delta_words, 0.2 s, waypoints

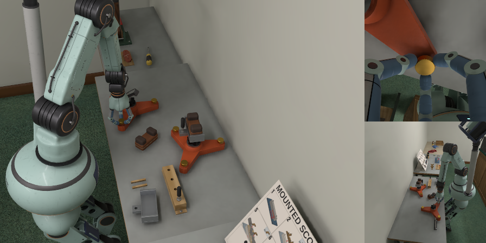R -260 1180 1317, 0 100 0, 15 0 -99, 26, tips 0 -21 145, 18 10 145, -17 11 145. Base. Camera 1237, 1 67 74, 100 -1 0

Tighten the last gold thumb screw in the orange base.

R right 1 ccw 11 open 6t500497501i503502501m496502501 B500500500
